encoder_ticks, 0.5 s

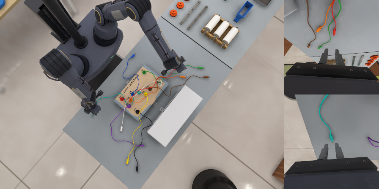R joints -38 35 -50 136 -46 19 122, 317 -300 924, 4 -34 -94, 99 12 0, 22. L joints -17 44 -19 87 -45 52 103, 565 283 992, 16 45 -88, -95 32 -1, 22. Torso joints 576. Base. Camera 617 -150 2131, -10 11 -99, 78 63 -1
1613,2443,1481,3591,1528,2268,3431,22,1850,2546,1829,3037,1539,2644,3215,22,576,0,0,2048

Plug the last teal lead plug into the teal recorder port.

1621,2453,1484,3589,1529,2258,3432,22,1850,2546,1828,3038,1539,2644,3215,22,576,0,0,2048
